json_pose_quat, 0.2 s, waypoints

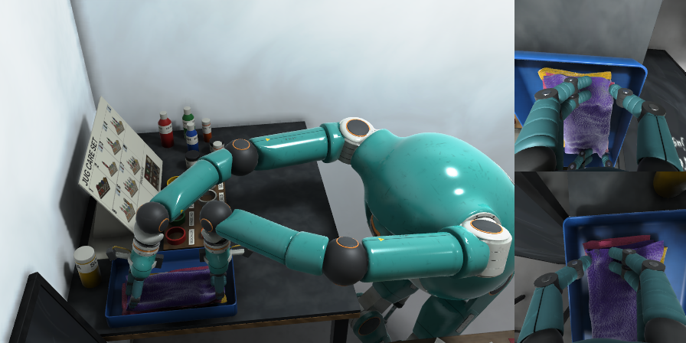R 776 -163 48, 34 0 -94, -34 -93 -12, 24, tips 0 -22 145, 12 20 146, -12 20 146. L 584 -90 46, 3 -2 -100, 36 93 -1, 24, tips 0 21 145, 12 -20 146, -12 -20 146. Base. Camera 900 772 1110, -35 -71 -61, -89 46 -3
{"right": {"position": [0.776, -0.163, 0.048], "rotation": [0.032, -0.968, 0.182, -0.171], "gripper": 0.024, "thumb": [0.000, -0.022, 0.145], "index": [0.012, 0.020, 0.146], "middle": [-0.012, 0.020, 0.146]}, "left": {"position": [0.584, -0.090, 0.046], "rotation": [0.019, 0.184, 0.983, -0.008], "gripper": 0.024, "thumb": [0.000, 0.021, 0.145], "index": [0.012, -0.020, 0.146], "middle": [-0.012, -0.020, 0.146]}, "base": [0.000, 0.000, 0.000]}

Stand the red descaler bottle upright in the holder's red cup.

{"right": {"position": [0.777, -0.161, 0.048]}, "left": {"position": [0.584, -0.088, 0.047], "gripper": 0.025, "thumb": [0.000, 0.022, 0.146], "middle": [-0.012, -0.021, 0.147]}}
